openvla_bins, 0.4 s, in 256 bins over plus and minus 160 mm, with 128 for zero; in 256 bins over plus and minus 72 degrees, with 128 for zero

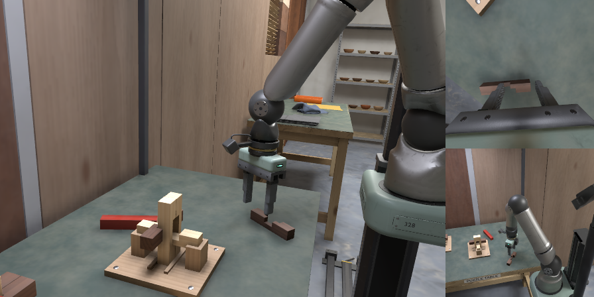R 81 126 797, -6 96 26, -59 -24 77, 63. Base. Camera 1227, 6 -96 -26

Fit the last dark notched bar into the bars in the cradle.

129 131 130 128 128 128 145 128 128 128
